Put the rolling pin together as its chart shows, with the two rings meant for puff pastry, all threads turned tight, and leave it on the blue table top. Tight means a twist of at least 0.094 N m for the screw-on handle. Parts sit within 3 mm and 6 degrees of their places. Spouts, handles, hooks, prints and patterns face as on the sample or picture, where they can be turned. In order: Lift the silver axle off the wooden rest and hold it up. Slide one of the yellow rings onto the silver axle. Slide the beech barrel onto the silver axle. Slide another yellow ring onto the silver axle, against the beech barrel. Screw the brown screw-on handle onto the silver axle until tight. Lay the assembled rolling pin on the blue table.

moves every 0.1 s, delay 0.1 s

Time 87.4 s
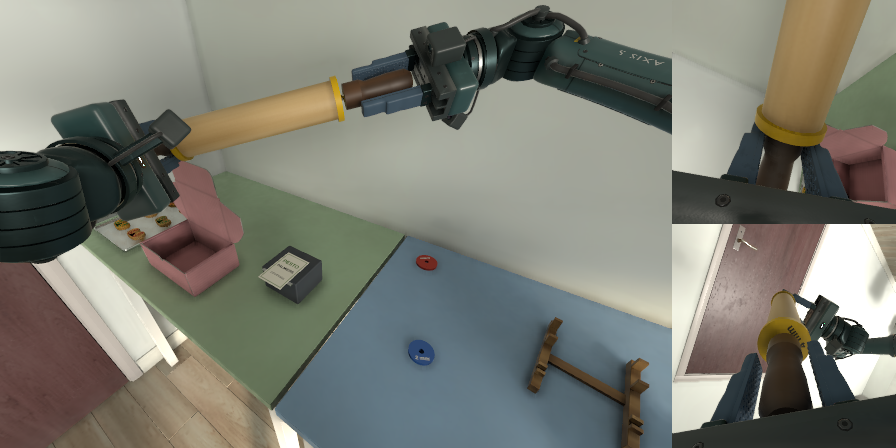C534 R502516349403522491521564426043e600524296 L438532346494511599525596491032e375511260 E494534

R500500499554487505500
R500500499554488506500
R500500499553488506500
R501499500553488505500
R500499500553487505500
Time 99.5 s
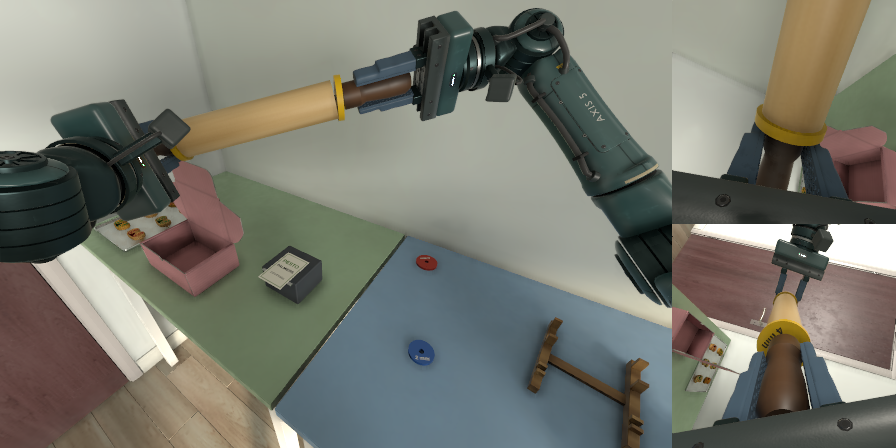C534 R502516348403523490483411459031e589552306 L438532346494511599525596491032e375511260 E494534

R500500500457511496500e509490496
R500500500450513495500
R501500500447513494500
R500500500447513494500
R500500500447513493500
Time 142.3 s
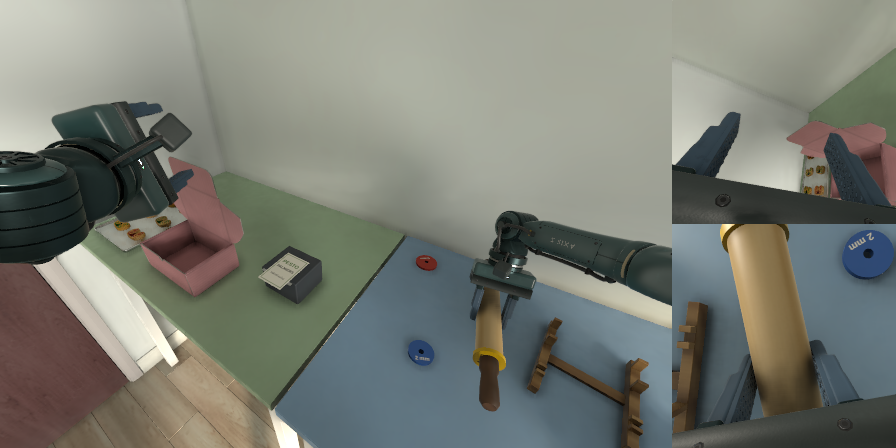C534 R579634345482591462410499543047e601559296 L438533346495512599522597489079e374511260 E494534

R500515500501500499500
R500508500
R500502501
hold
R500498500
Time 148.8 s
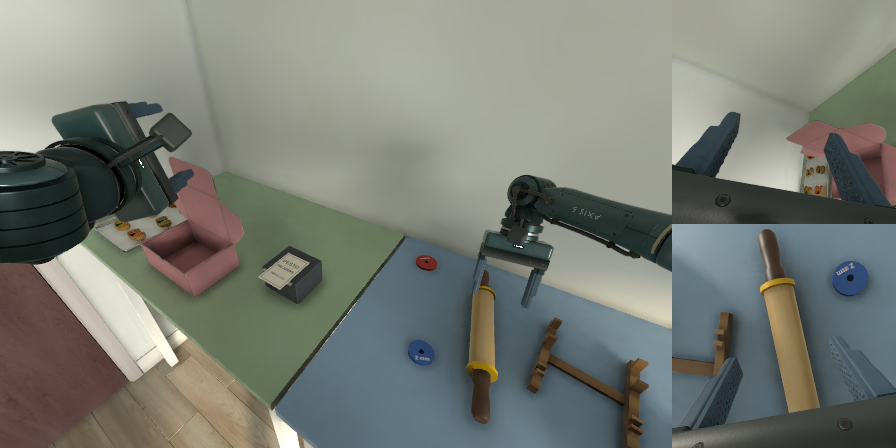C534 R579612346482591462409500543081e605551294 L438533346495512599523597489079e374511260 E494534

done
